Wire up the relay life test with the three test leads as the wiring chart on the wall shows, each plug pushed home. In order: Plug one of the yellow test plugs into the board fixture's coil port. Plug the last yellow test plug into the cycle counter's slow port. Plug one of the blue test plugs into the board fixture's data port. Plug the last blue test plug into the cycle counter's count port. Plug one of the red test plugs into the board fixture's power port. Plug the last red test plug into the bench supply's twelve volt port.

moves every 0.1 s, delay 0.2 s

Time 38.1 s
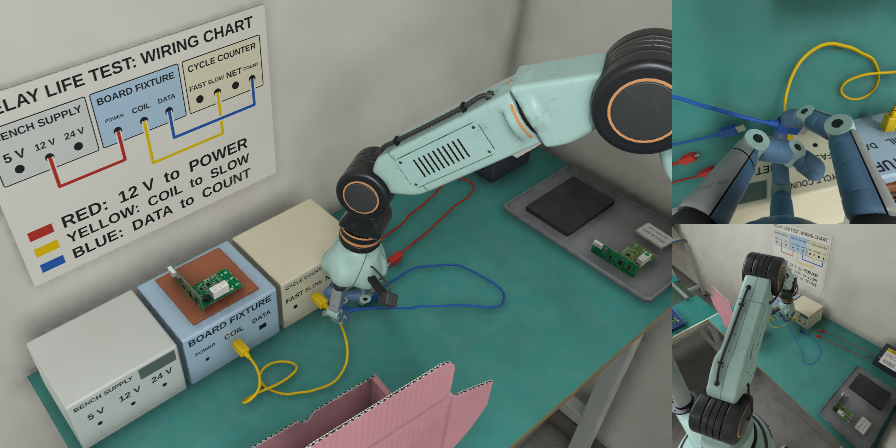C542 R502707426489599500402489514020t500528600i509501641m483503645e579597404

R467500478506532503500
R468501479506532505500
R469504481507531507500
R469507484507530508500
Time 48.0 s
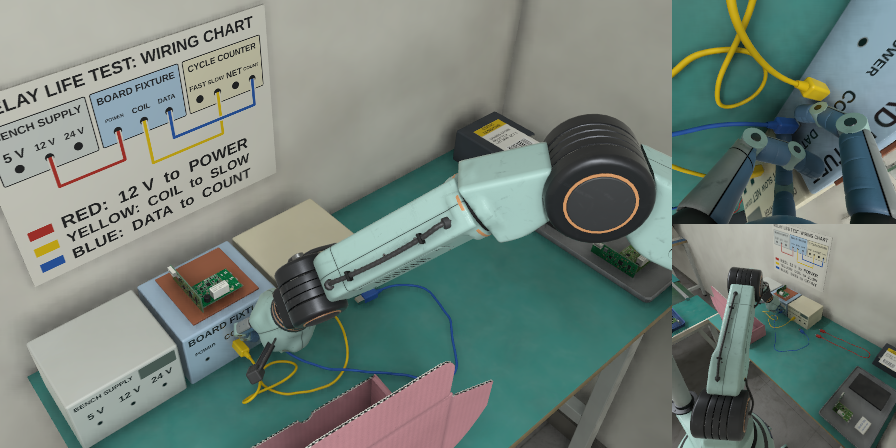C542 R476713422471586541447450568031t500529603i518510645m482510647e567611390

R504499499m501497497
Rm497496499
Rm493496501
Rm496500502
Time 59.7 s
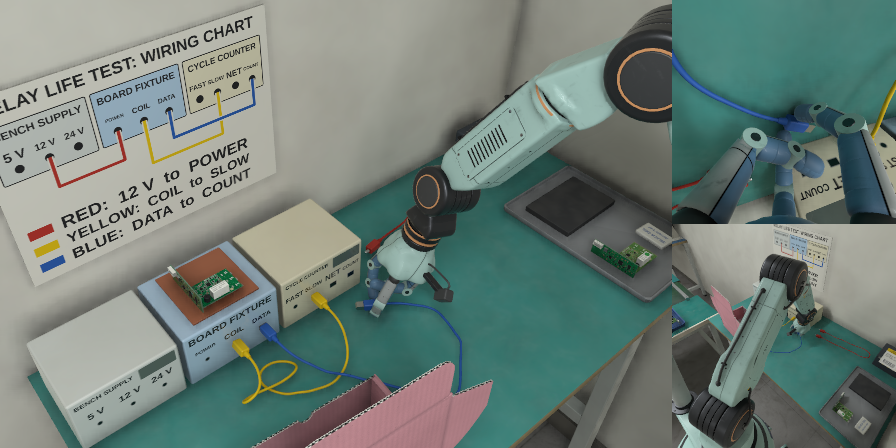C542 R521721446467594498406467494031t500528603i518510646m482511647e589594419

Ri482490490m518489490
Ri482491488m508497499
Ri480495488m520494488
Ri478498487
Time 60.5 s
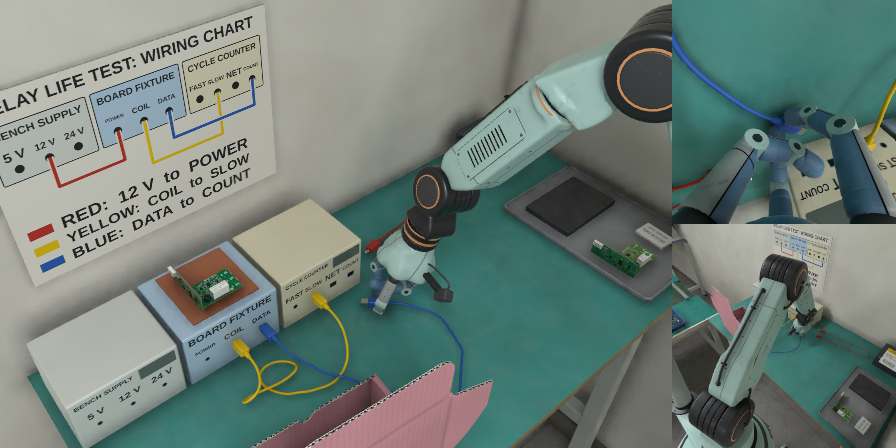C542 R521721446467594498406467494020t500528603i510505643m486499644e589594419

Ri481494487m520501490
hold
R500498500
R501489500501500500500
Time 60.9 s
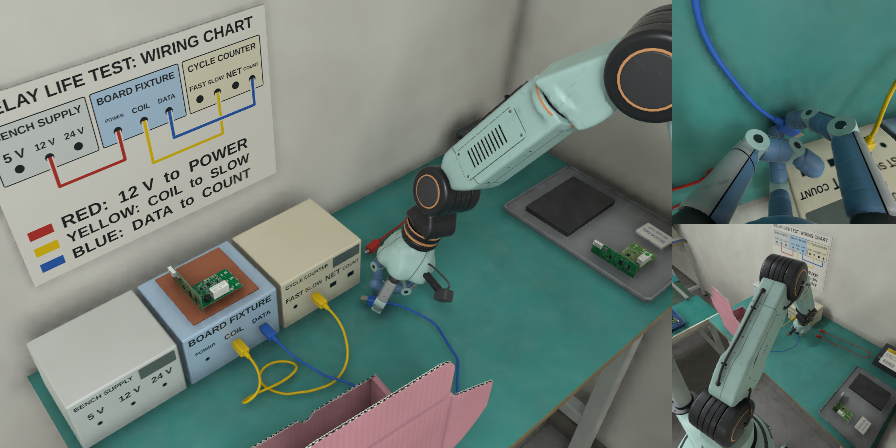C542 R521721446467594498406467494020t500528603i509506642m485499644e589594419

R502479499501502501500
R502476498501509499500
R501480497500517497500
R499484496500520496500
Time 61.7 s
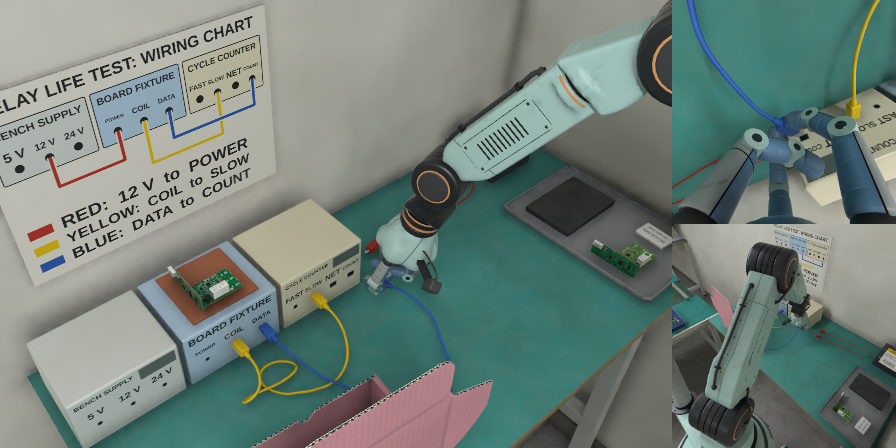C542 R521708444473596511408471527020t500528603i509506642m485499644e593585410

R493509496503520499500
R493513501503517500500
R493512503503511501500
R497508502501506501500
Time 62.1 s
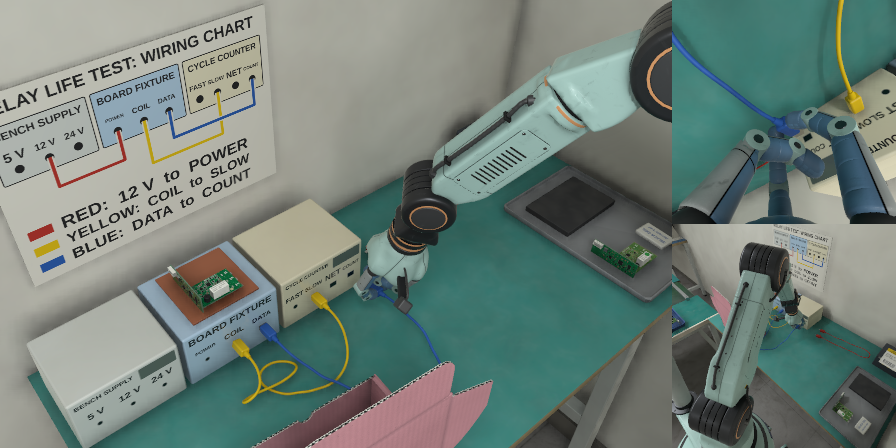C542 R518711442479595522418470550020t500528603i509506642m485498644e588588407

hold
hold
hold
R498500503503498502500
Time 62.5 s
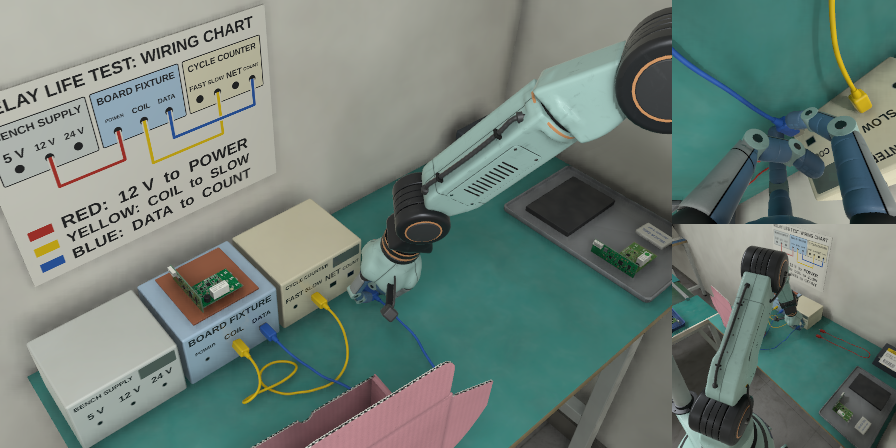C542 R517713442479595524421469554020t500528603i509506642m485498644e586590407

R495499506506496504500
R494498506507496504500
R495498505506496504500
R496500506503497503500
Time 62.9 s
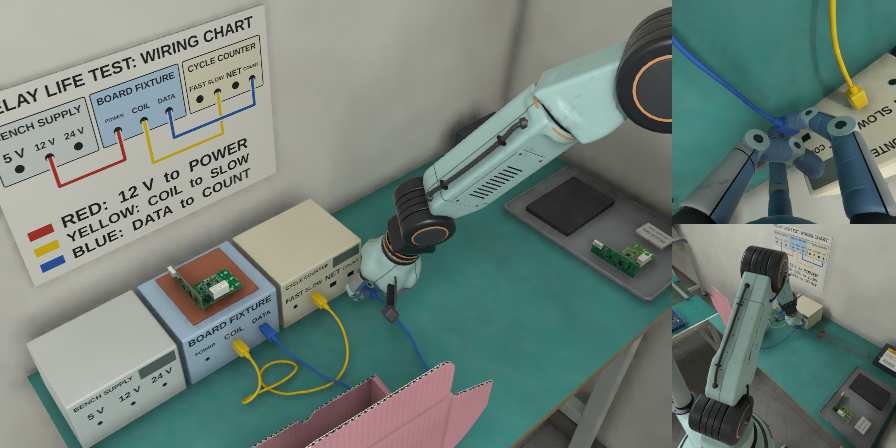C542 R515712445474592530421463548020t500528603i509506642m485498644e586590407

R496502507
R497503507
R498503506
R499502504
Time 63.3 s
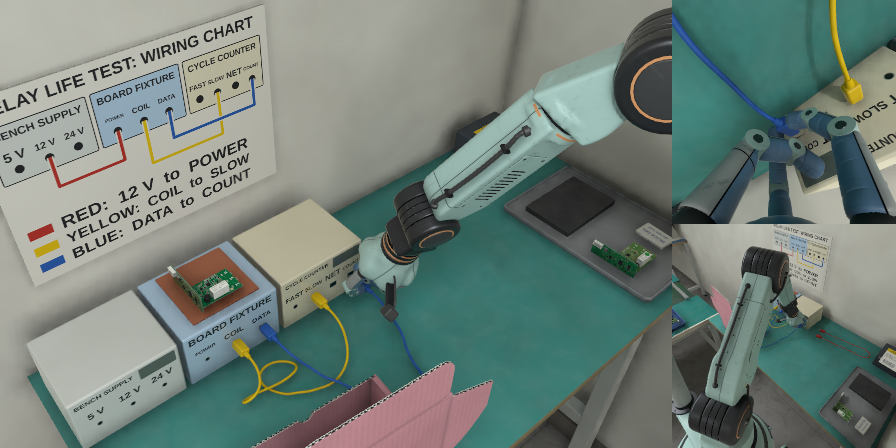C542 R514713447471591531420459545020t500528603i509506642m485498644e586591408

R499501502
R499500502
R498500502
R498500502
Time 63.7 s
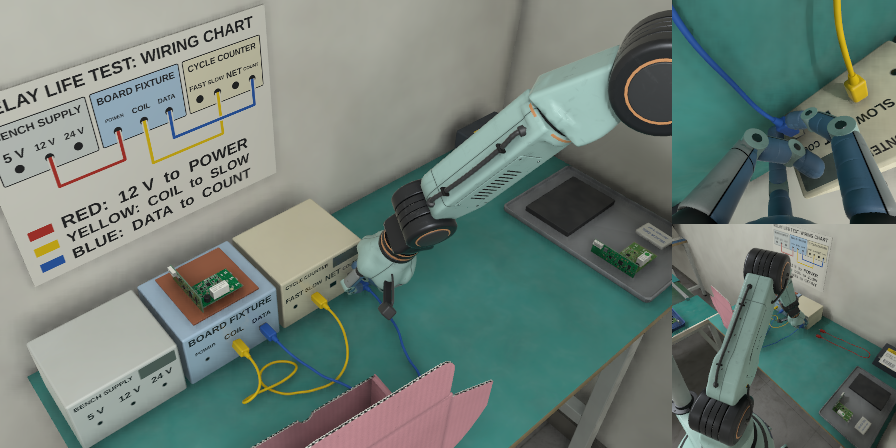C542 R513714449471591531420459545020t500528603i509505642m485498644e585592409

R498499502
hold
R498500501
hold
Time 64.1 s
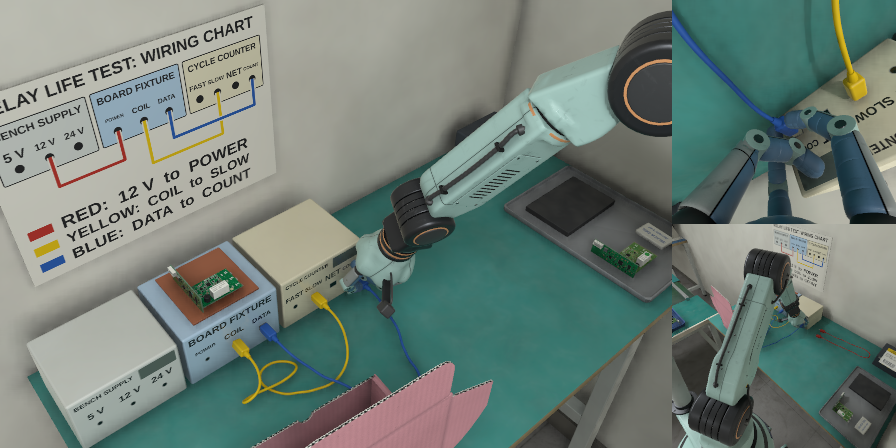C542 R513713449471591531420459545020t500528603i509504641m485497643e585592409

hold
R500501501503499504500
R500501501505499507500
R499501500504499506500
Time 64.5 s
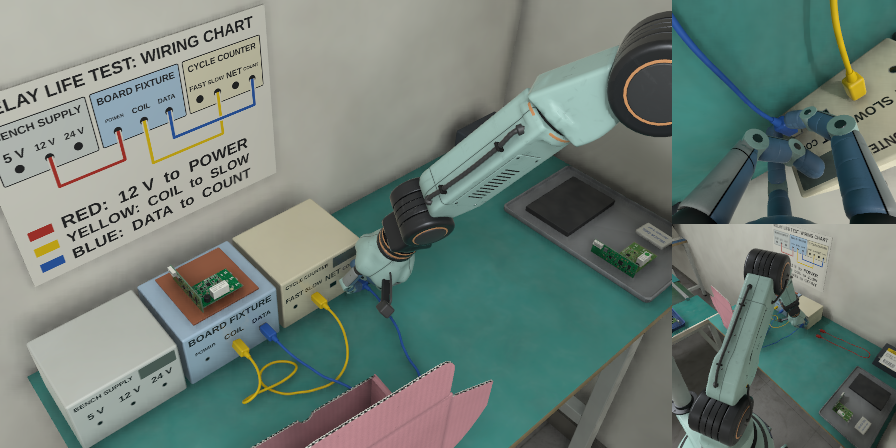C542 R513713449469589533421457544020t500528602i509503641m485496643e586592409

hold
R498500502
R497500503500500501500
R496500505
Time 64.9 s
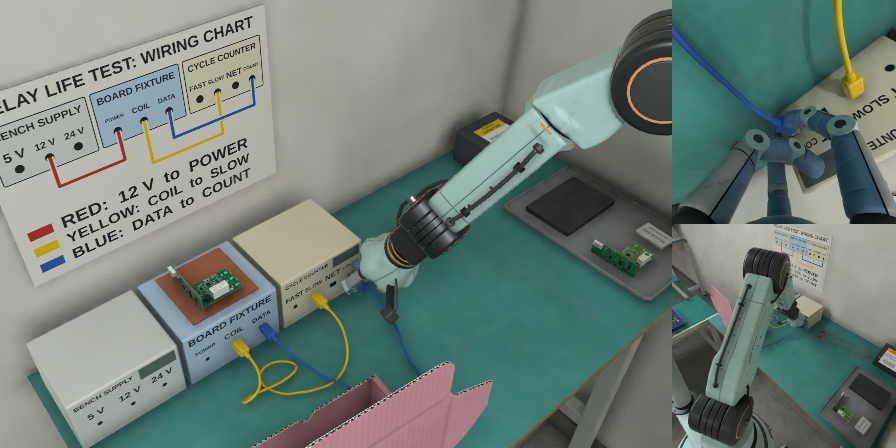C542 R513714449465586536423451541020t500528603i509503641m485496642e586591408

R495500506
R494500507
R494500508
R494501509
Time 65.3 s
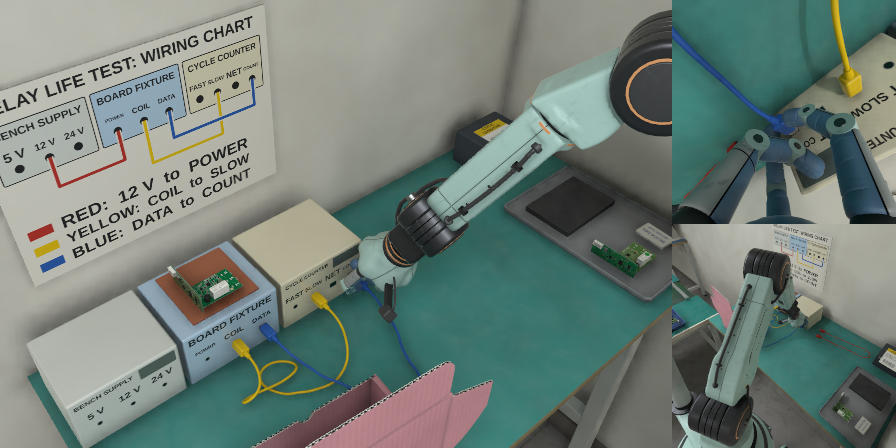C542 R511713450464586536423451541020t500528603i511501641m487492640e585592409

R494501508
R494501509
R494501508
R495500506
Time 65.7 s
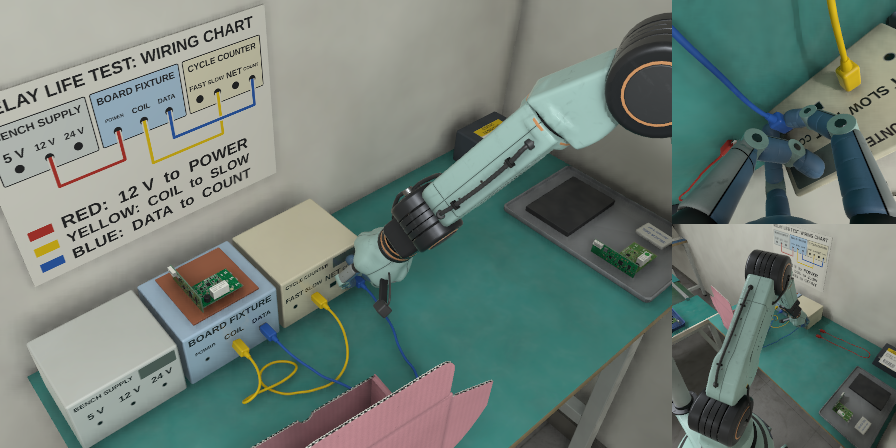C542 R510713453464586536423451541019t500528603i509503641m488491639e585593410

Rt500499495
R500500501t500498497
R507501493t500497498
R509501489t500500498
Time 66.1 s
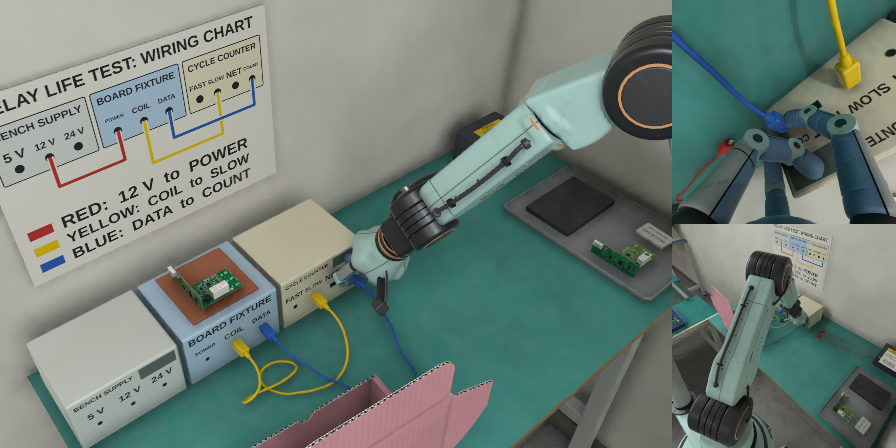C542 R509713453464586536424450541019t500527599i510503641m488490639e585593410

Rt500502500i481492487m519505492
Rt500502501i482487485m521499489
hold
hold
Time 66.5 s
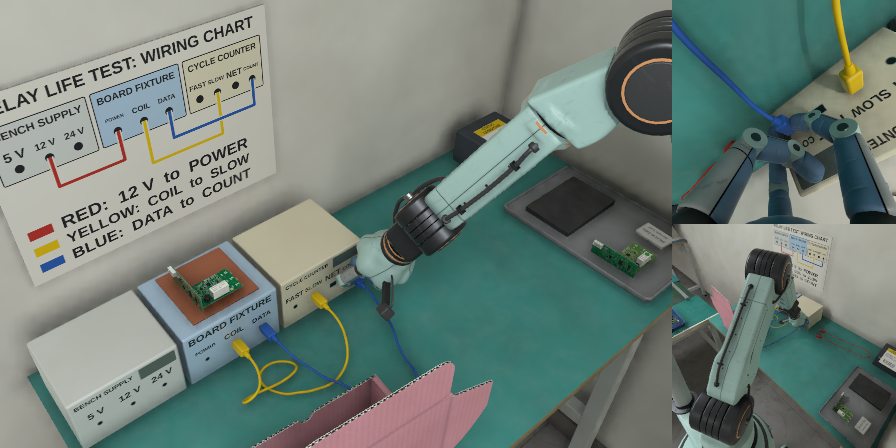C542 R511714451464586536424450541020t500527599i508510643m486497643e585592409

R503499496t500501503i509505499m492505499
hold
R502499497t500501500i508505498m491505498
Rt500500498i509505499m491506498
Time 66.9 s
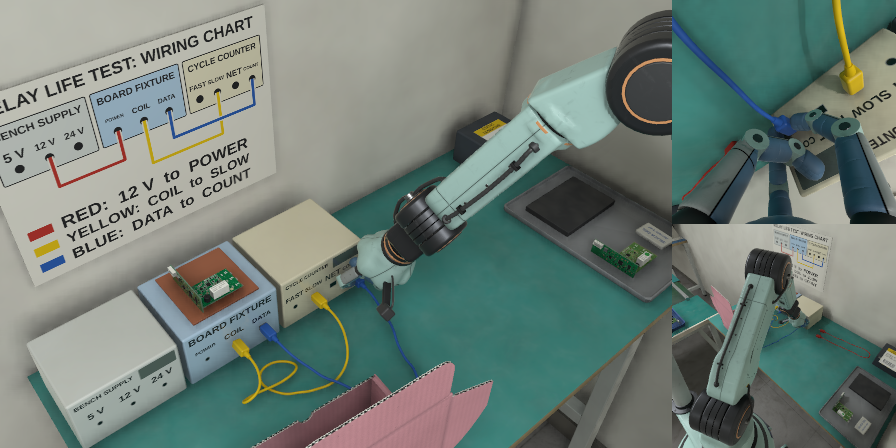C542 R512714450464586536423451541027t500528602i512512642m482500642e586592409

Rt500500499i504500503m497507503
Ri501496504m503506504
Ri497495503m507503503
Rt500500501i498497502m508502503
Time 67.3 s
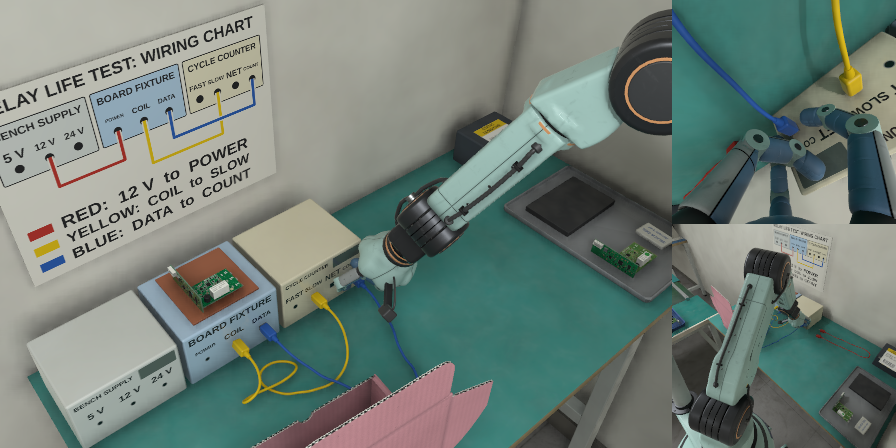C542 R512713450464586536423451541036t500528601i520515644m476508643e586591409

Rm512503502
Rt500500501m513504501
Ri500499501m511506501
Rm508507500
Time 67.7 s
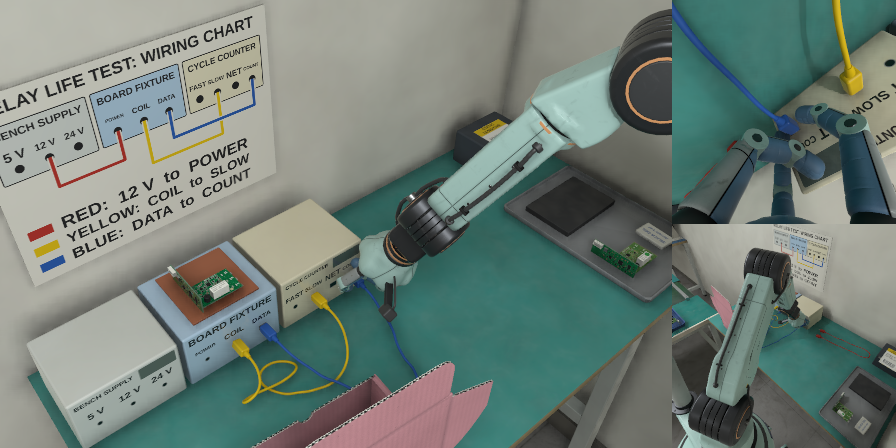C542 R512713451464586536424450542030t500529602i518512646m483508647e586591409

R498501499500500500500m504507498
R498501498498505501500m500508497
R499501498497510503500m494510498
R500500498497513503500m493508498
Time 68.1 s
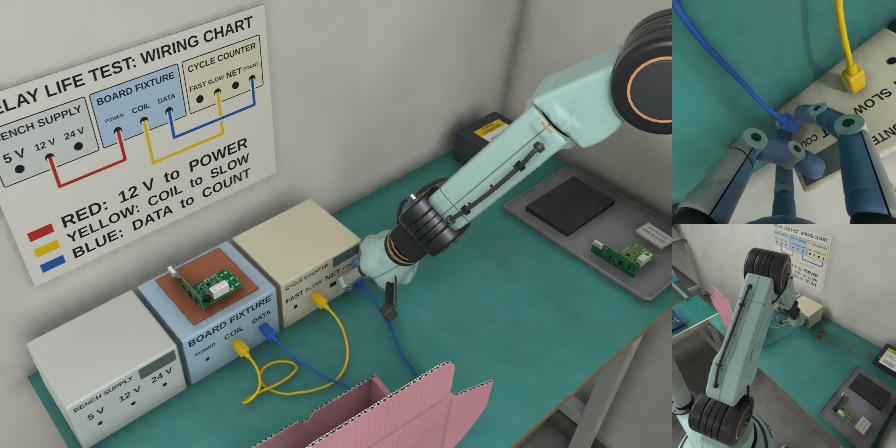C542 R512713450465586536425451545030t500529602i518511646m483511647e586591409

R501500498497513503500m494504498
R502500499496513503500m498496499
R502500500497513503500m502494501
R501500500498508502500m505494502
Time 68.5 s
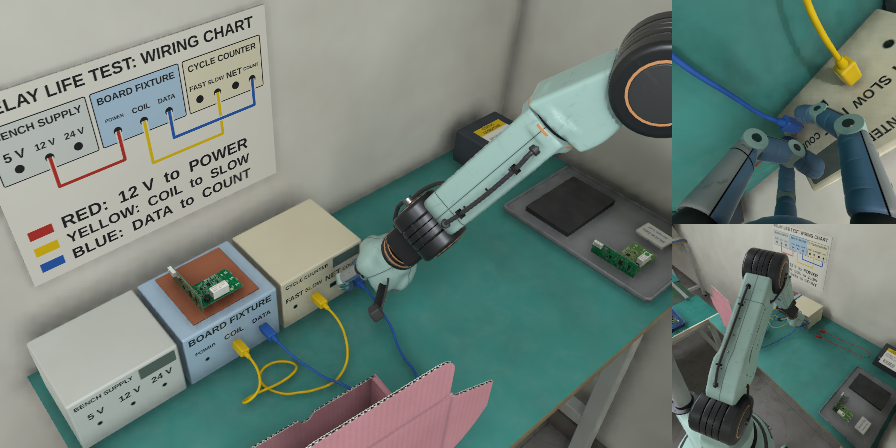C542 R513713450468586539438450561036t500529602i518511646m477516645e585591408

hold
hold
hold
Ri486492496m513493497
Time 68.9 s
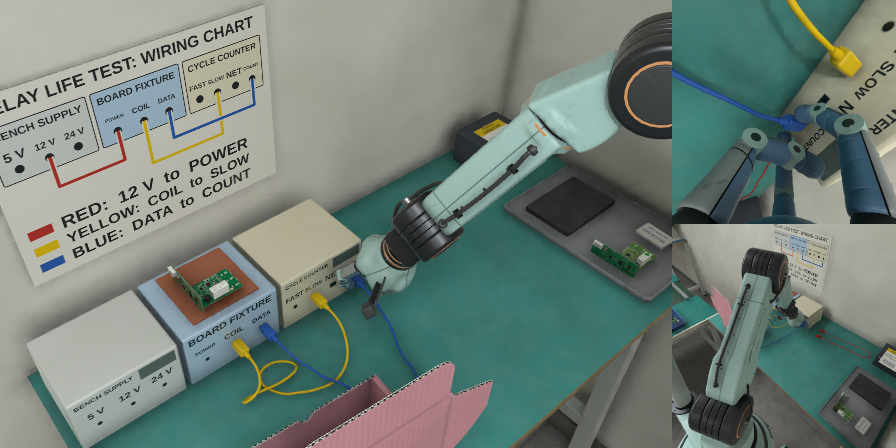C542 R513713450469587539444450566032t500529602i518511646m481511647e585591407

Ri482489490m518490490
Ri497498499m518490489
Ri486492494m518491488
Ri482491488m519492488
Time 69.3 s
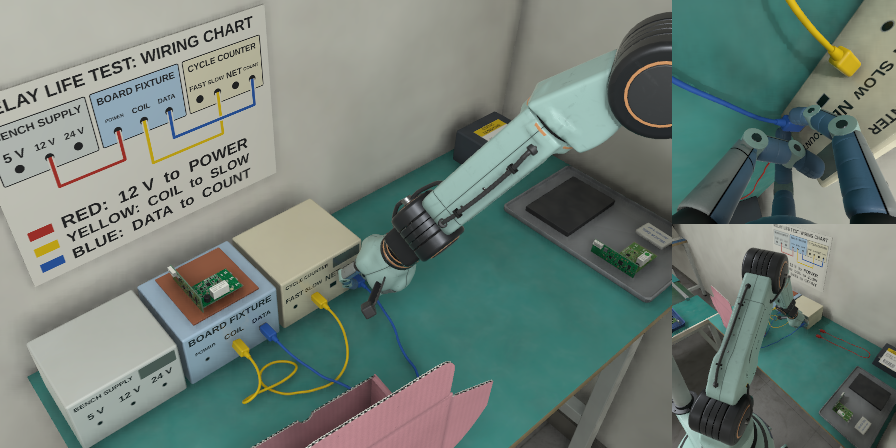C542 R513713450469587539443450566022t500529602i514507645m488506644e585592407

R501500498m519494488
Ri481492488m520495487
hold
Ri482492489
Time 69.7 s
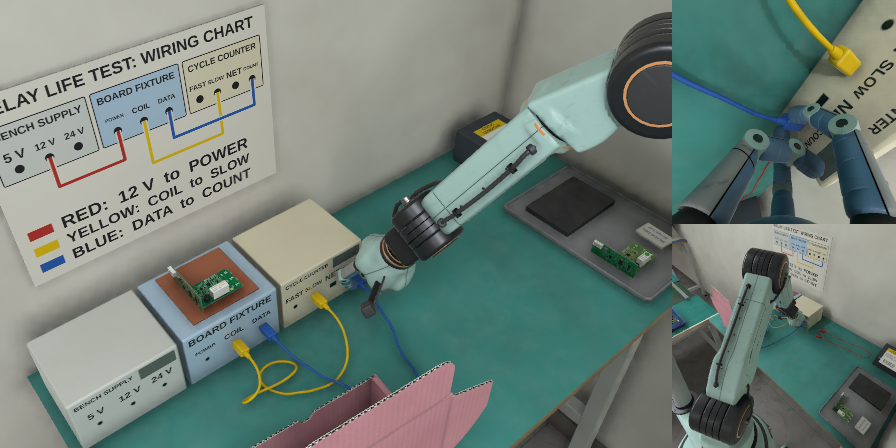C542 R513713450469586539444450566021t500529602i514506645m489503643e585592407

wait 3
R500500500
R498500502
R497500503
R496500504
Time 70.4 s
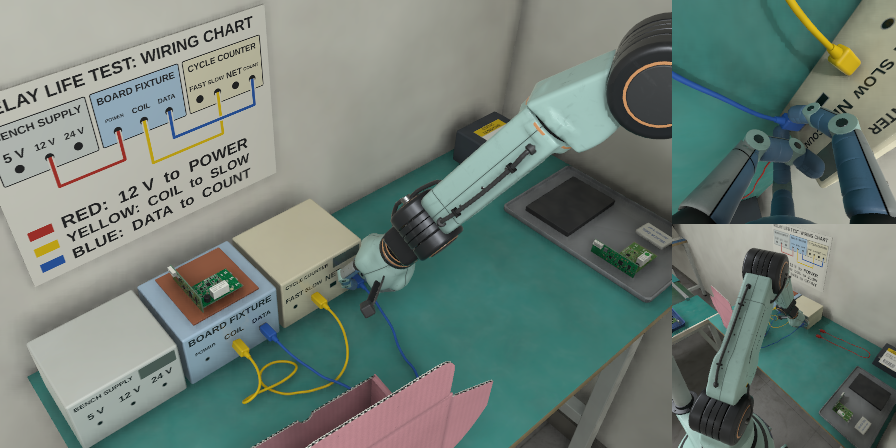C542 R512713451469587539444450566020t500529602i515504645m489502642e585592408

R496501505
R495501505
R495501506
R494501507
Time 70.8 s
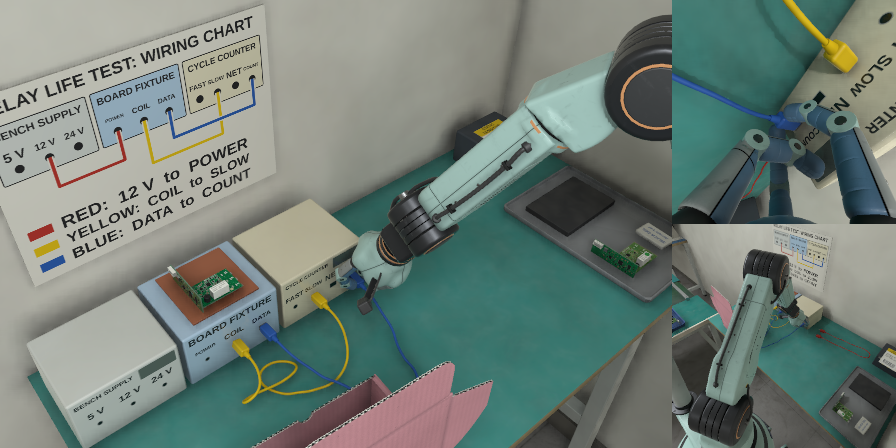C542 R511713452469587539443450566020t500529602i515499643m489496640e584593408

hold
R497501503
R504501494
R510501488
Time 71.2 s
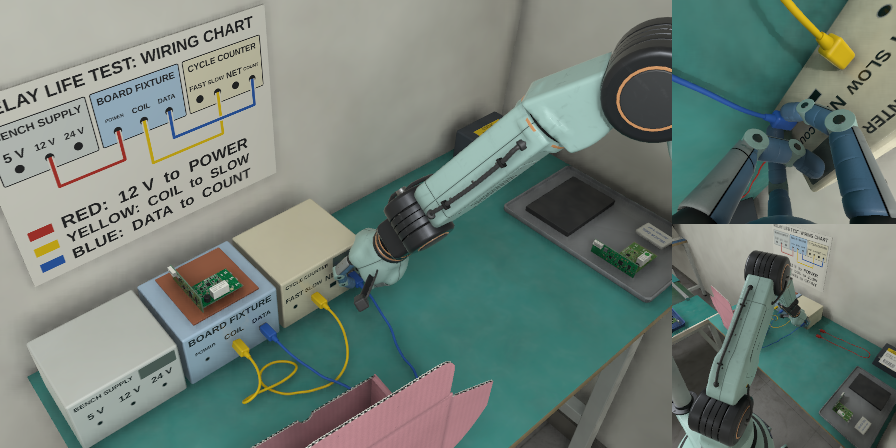C542 R510713453469587539443450566021t500528602i515497642m490495639e584593409

R508500490
R505500493
hold
R502500497
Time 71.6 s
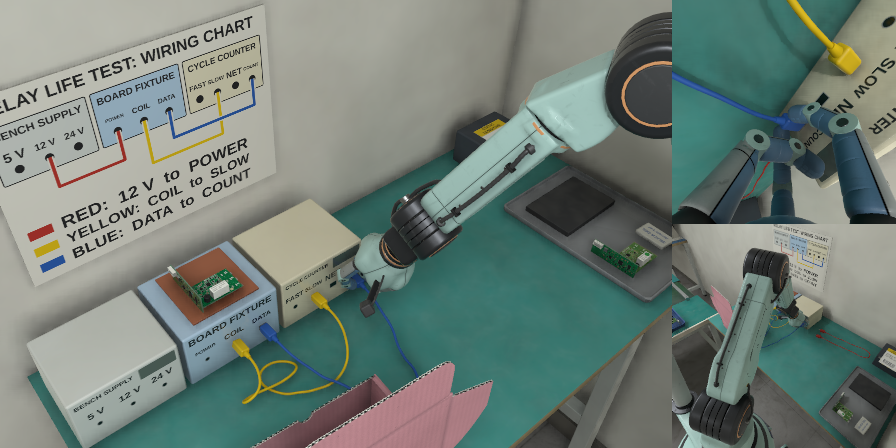C542 R513713451469586539444450566021t500529602i515505645m490503642e585592408

Ri500501498m502501497
Ri510506499m491505498
Ri509505498
Ri510505499m491504498
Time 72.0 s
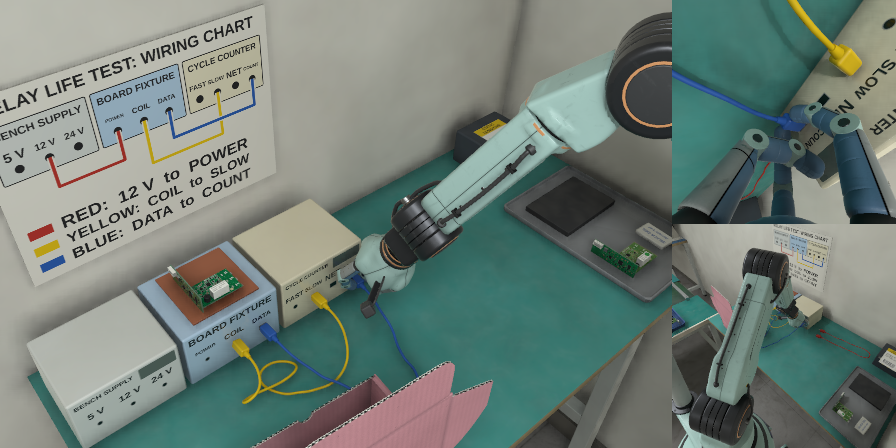C542 R513714450469587539443450566025t500529602i517508645m488505641e585592407

Ri501501501m492505502
Rt500500499i496499503m498503505
Ri494499502m503500503
Ri495499501m504499503
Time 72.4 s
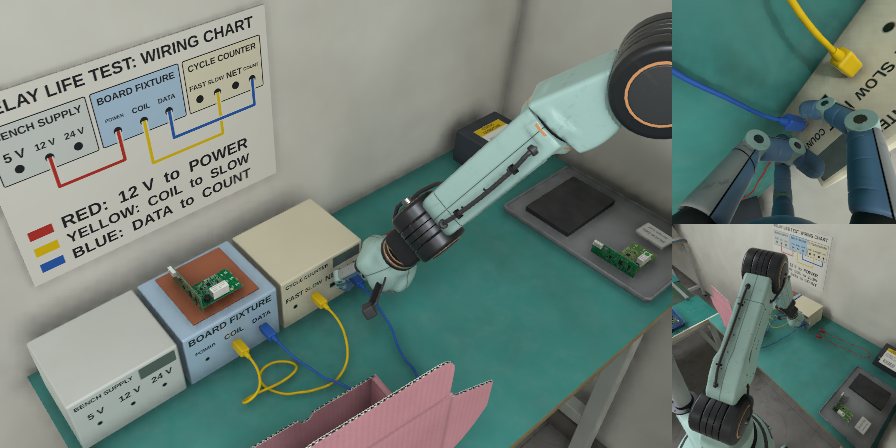C542 R513713450469587539443450566037t500529602i524511645m478511642e585591407

Rm502500503
hold
Rt500500501m501500501
Rm501500500
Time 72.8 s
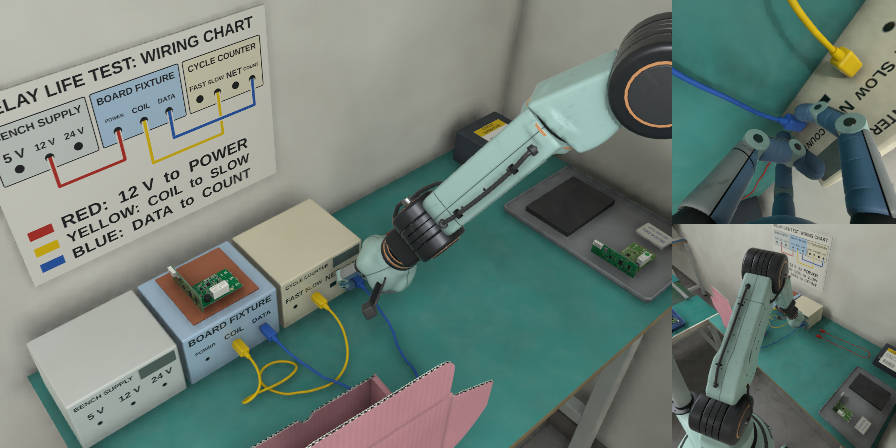C542 R513713450469587539443450566031t500529602i519510646m481510647e585591407

hold
R501498500
R503487499501499500500
R507474499503497499500
R514468506507491492500
R520470514510486484500
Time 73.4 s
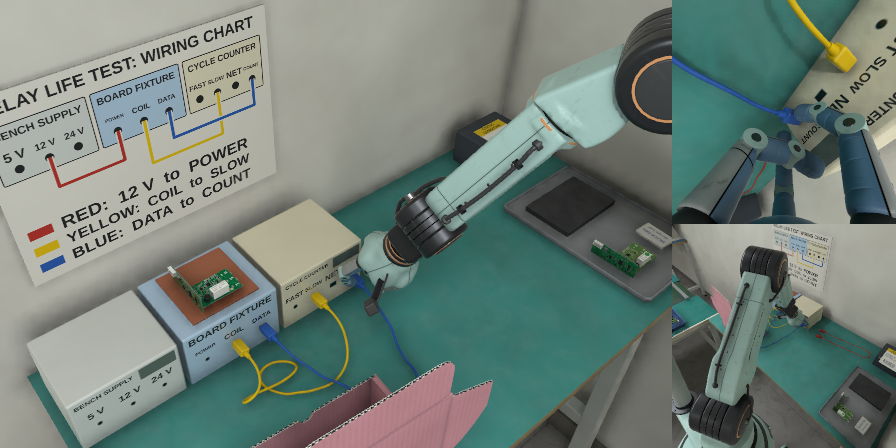C542 R515708450469586540442449563031t500529602i519510646m482511647e588587406

R524480523509484479500
R525490530506484476500
R526496534502484475500
R525498534499484476500
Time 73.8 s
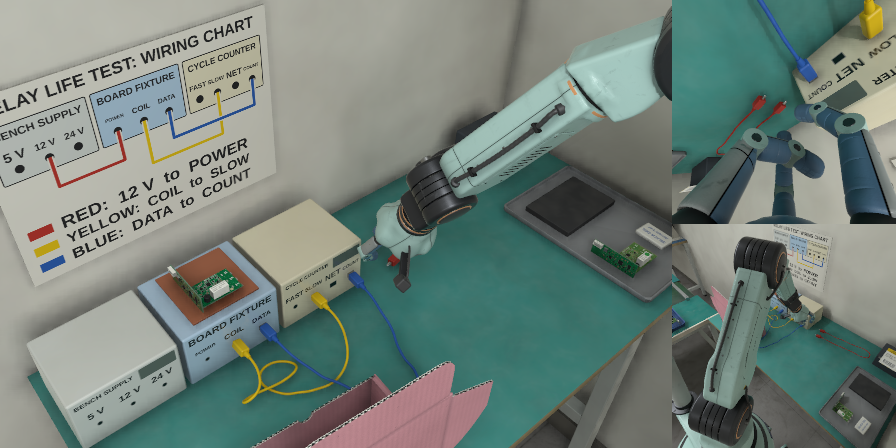C542 R525699459483588545417463541031t500528602i519510646m482511647e593583407

R525498534495484478500
R525498534492483479500
R525498535489481482500
R525499535486481486500
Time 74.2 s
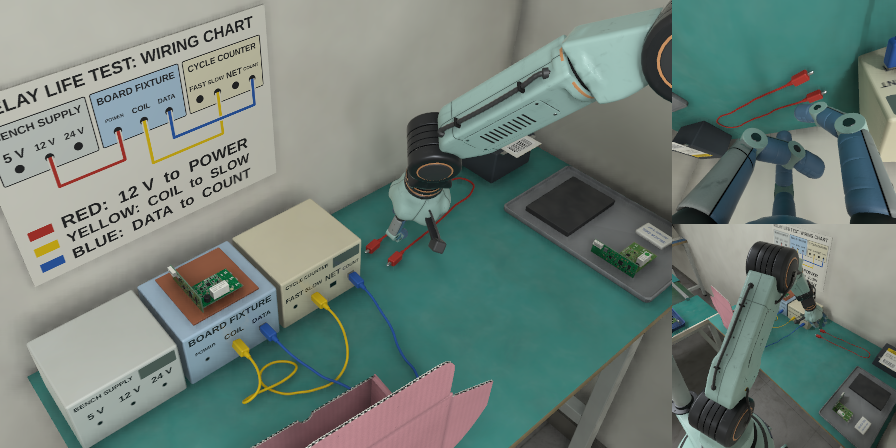C542 R537698473503593537402495520031t500529602i519510646m482511647e594586414

R526499536484480490500
R526499535483480493500
R523499530487485497500
R519500524491490500500
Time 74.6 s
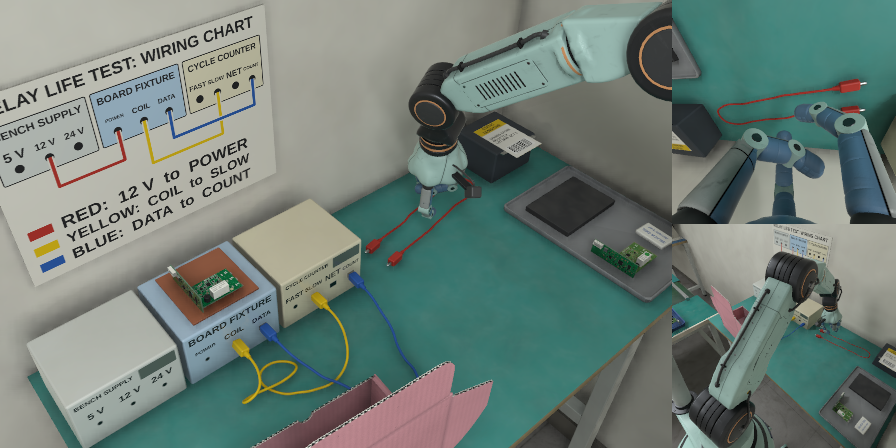C542 R548697487510598516401512490031t500529602i519510646m482511647e597592426

R511500513496495500500
hold
hold
hold
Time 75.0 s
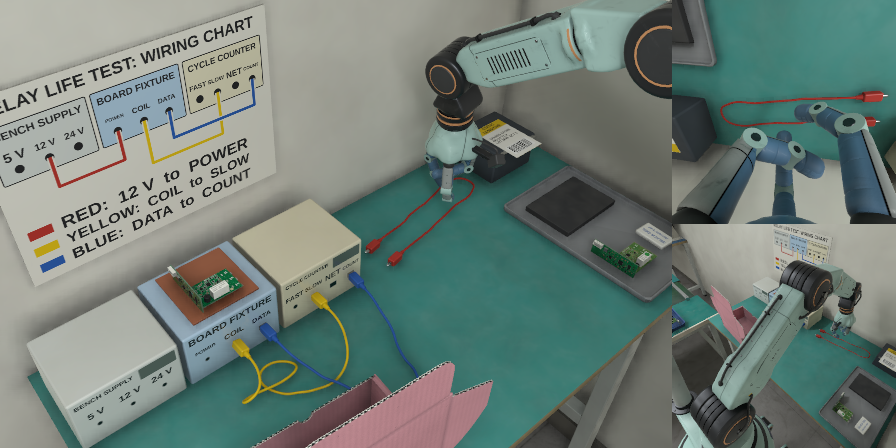C542 R553697494509599509403510480031t500529602i519510646m482511647e600595431

hold
B500504500
B500510500
B500517500
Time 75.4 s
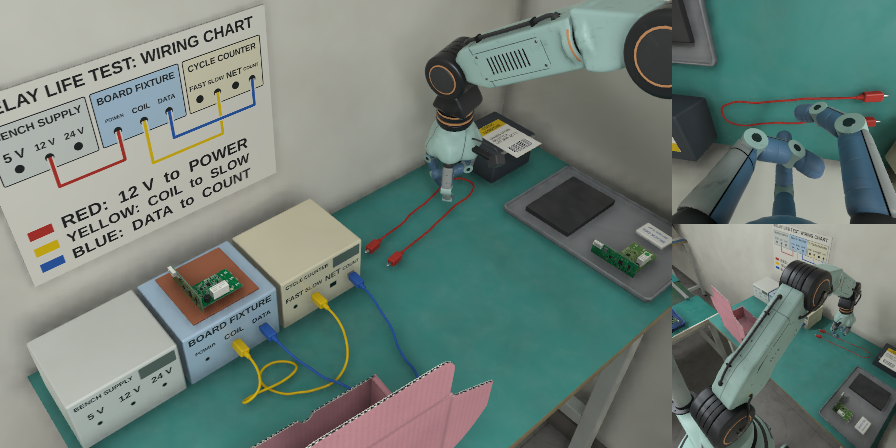C542 R553697494509599509403510480031t500529602i519510646m482511647e599595430

B500524500
B500529500
B501532500
B501533500
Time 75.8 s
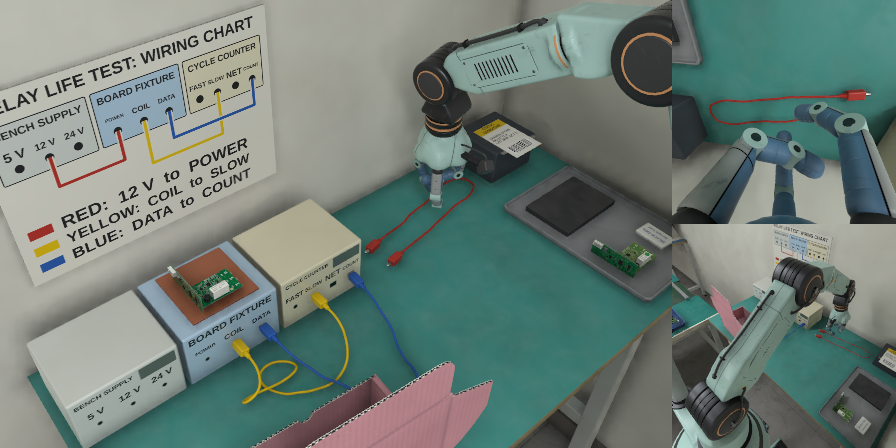C542 R545697487509599509403510480031t500528602i519510646m482511647e592595424

B500533499
B500531499
R501500500 B500528500
B500523500
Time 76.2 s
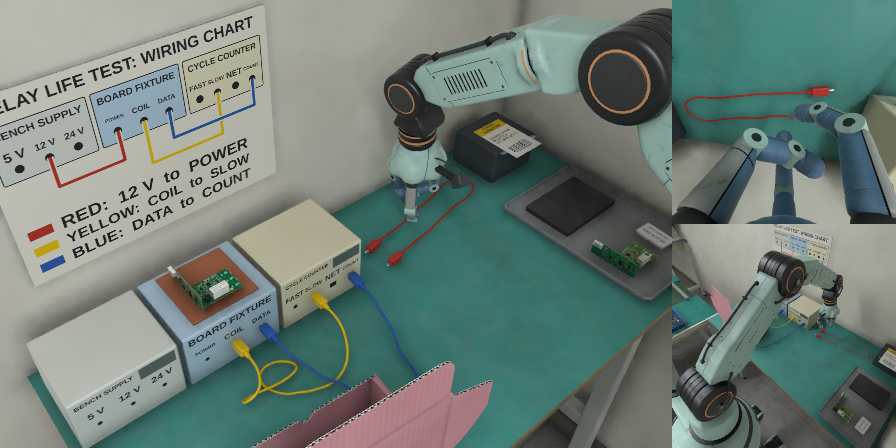C542 R534697479509599509403511480031t500529602i519510646m482511647e581595415

B500517500
B500509500
hold
hold
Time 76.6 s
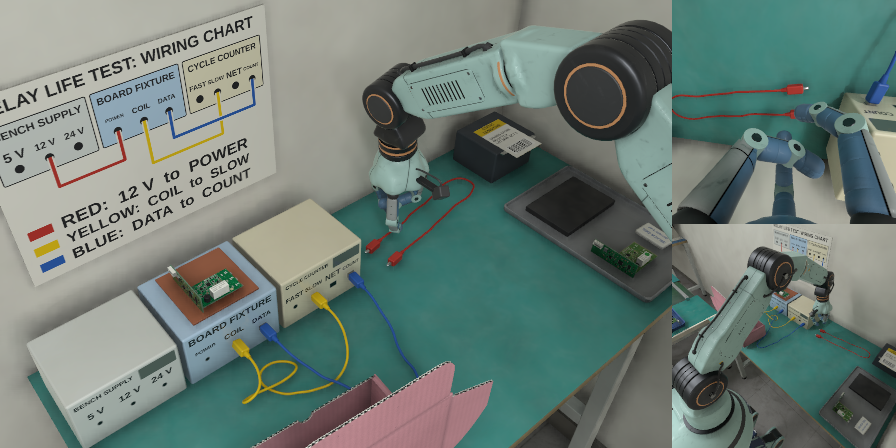C542 R528697473509599510403511480031t500528602i519510646m482511647e575595411

hold
hold
hold
hold
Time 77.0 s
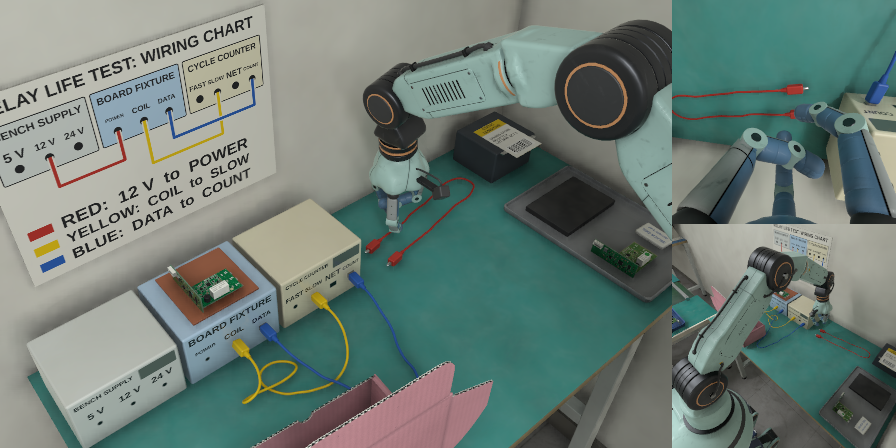C542 R529697474509599509403511480031t500529602i519510646m482511647e575595411

hold
hold
R501501504496493502500
R503502508492485504500
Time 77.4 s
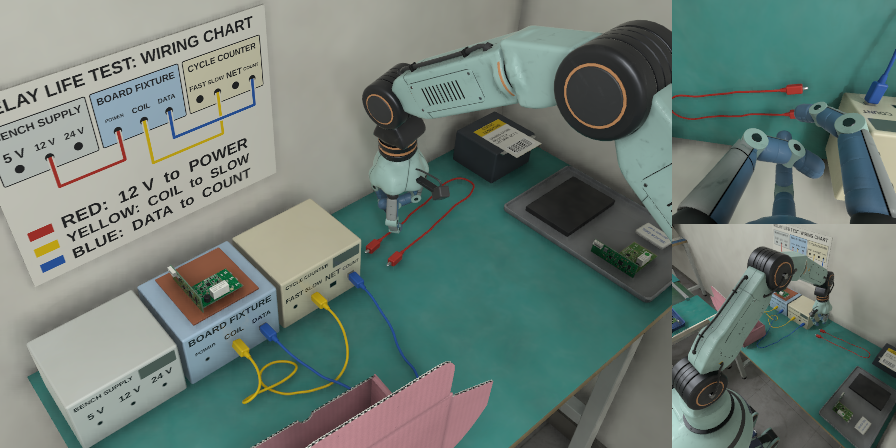C542 R529697474509599509403511480031t500529602i519510646m482511647e575595411

R505504511489478507500
R506505513488473510500
R504508511488471513500
R501511506489472515500
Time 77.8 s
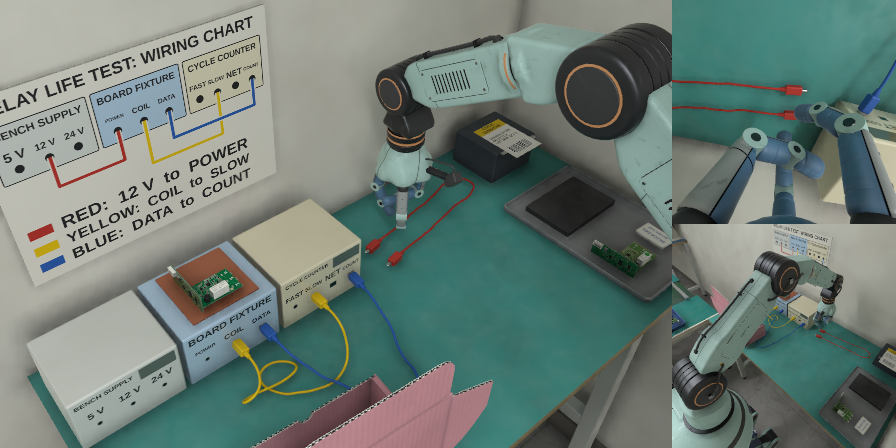C542 R530699478498600496413496451031t500529602i519510646m482511647e579599417

R499513502492478512500
R499512500495485508500
R499508500498492505500
hold
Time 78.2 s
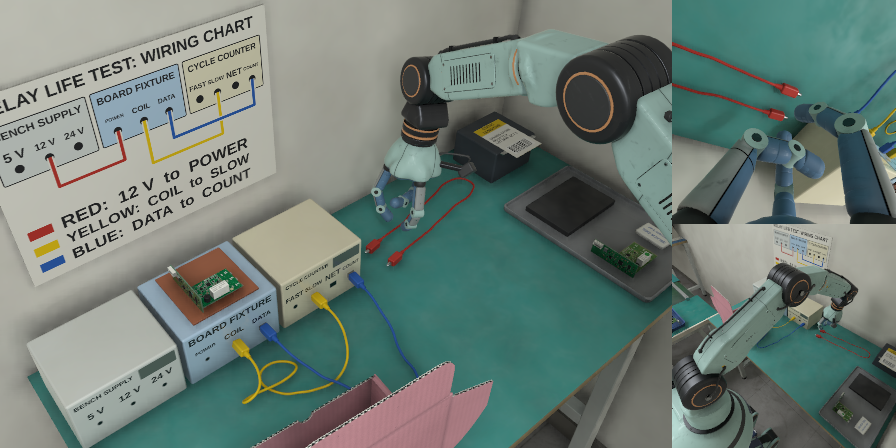C542 R530704479485597481436475427031t500529602i519510646m482511647e581606424

hold
hold
R504515498500501500500
R508530496500502500500
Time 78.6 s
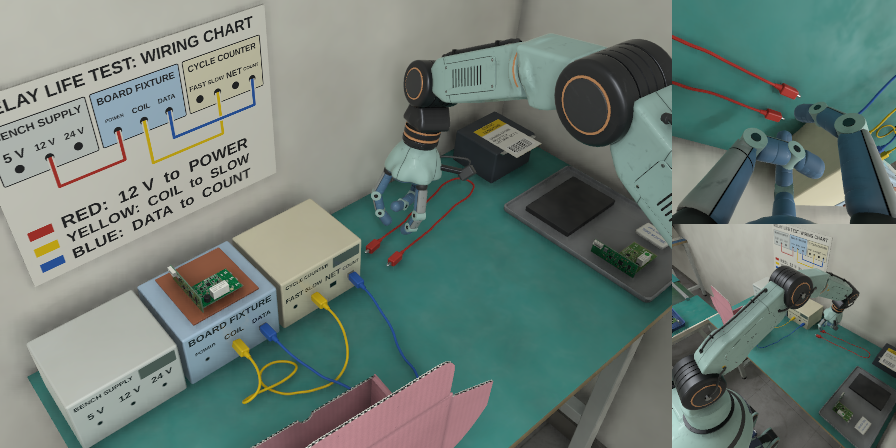C542 R529704479483597480438474426031t500528602i519510646m482511647e581607424

R505532496
R500526496
R497519496
R497512497
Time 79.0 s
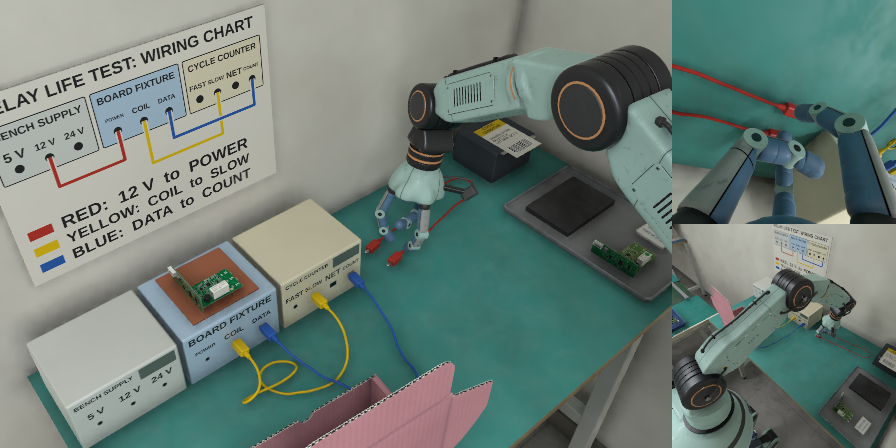C542 R531717477483597480437474427031t500529602i519510646m482511647e581611426

R498508498
R499504499
R500501500
hold
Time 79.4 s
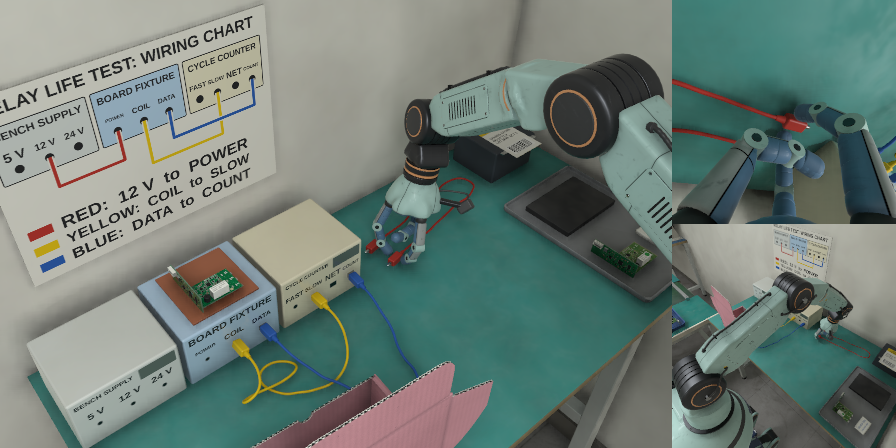C542 R530720476483597480437474427031t500528602i519510646m482511647e580613426

hold
Ri487493496m513493497
Ri482490490m518489490
Ri482490489m518490489
Ri481492488m519492488
Ri479497488m521496488
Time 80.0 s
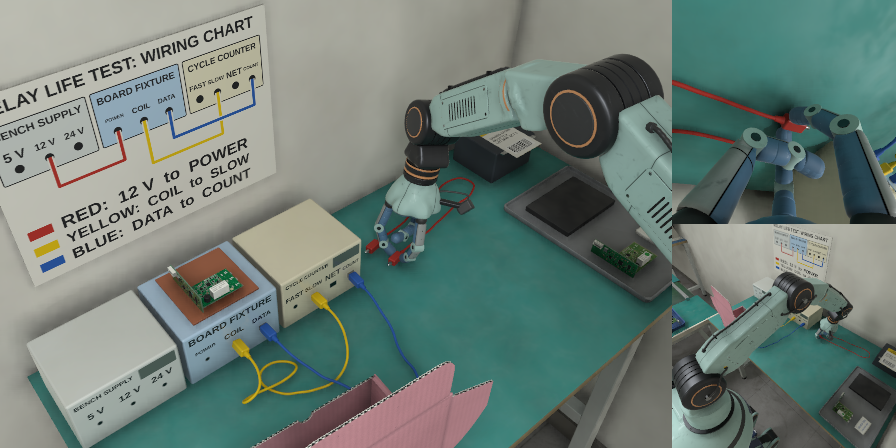C542 R530720476483597480437474427021t500529602i513504643m487504644e580613426

Ri478500488m523500488
hold
Rt500500499
hold
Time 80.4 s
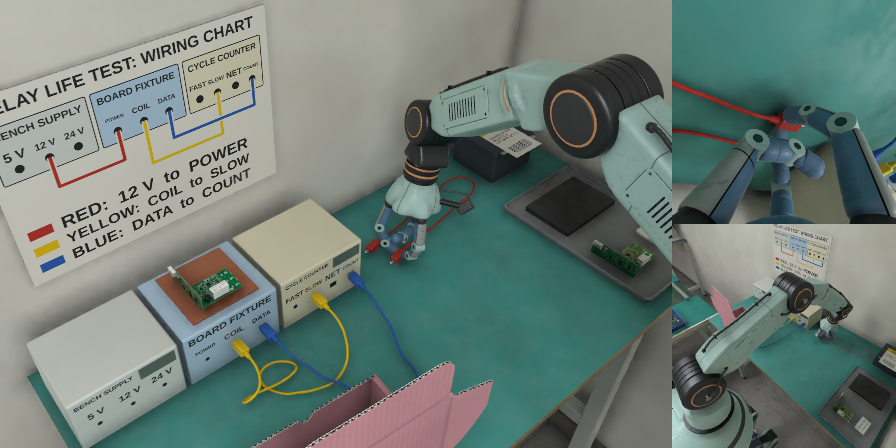C542 R530720476483597481437474427020t500528602i512502642m488502643e580613426

hold
R500492492499501499500
R501483481499503497500
R501476468500510494500
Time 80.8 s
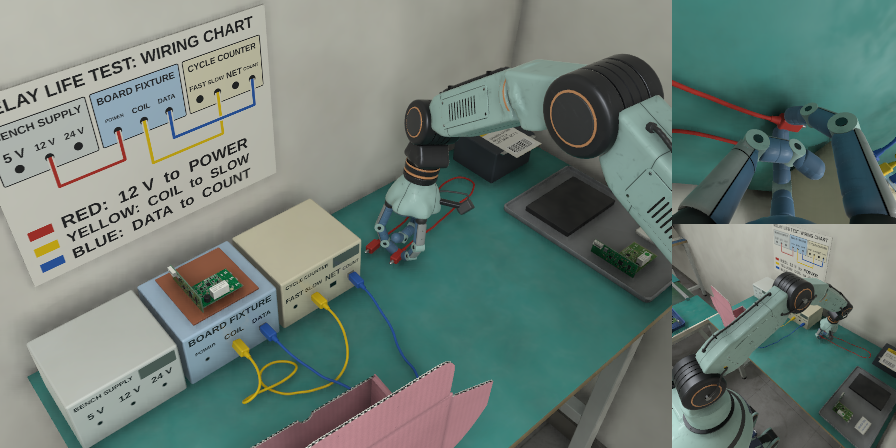C542 R530719475483597480436474427020t500529601i513502642m488503643e580611426

R500475458500518491500
R499477451501523489500
R497482449503525489500
R493485449505525491500
